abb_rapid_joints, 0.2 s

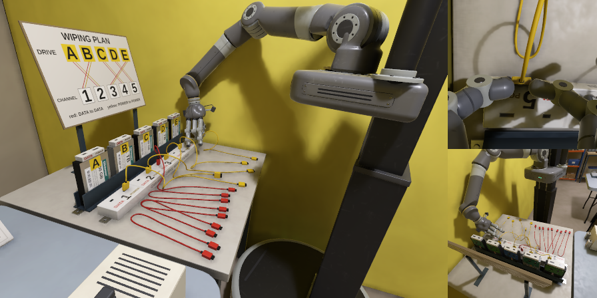R joints 19 78 26 67 -51 69 -121, 641 -42 56, -28 2 -96, -40 91 13, 16, tips 0 -21 159, 30 95 177, 0 17 161, -30 95 177. Torso joints 863. Base. Camera -53 755 454, 52 -76 -39, -80 -59 8
MoveAbsJ [18.8,77.8,25.8,66.9,-50.7,69.2,-120.9], vmax, fine, tool0;
g_MoveTo 15.6;
Set_thumb [0.0,-21.4,158.7];
Set_index [30.3,95.1,176.7];
Set_middle [0.0,17.5,160.8];
Set_ring [-30.3,94.7,176.6];
Set_torso [863.2];
Set_base [0.0,0.0,0.0];

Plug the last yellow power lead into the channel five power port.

MoveAbsJ [20.9,74.4,26.8,73.0,-49.7,60.6,-114.4], vmax, fine, tool0;
g_MoveTo 1.0;
Set_thumb [0.0,-9.1,151.4];
Set_index [30.3,95.0,176.7];
Set_middle [0.0,-2.0,149.4];
Set_ring [-30.3,95.1,176.3];
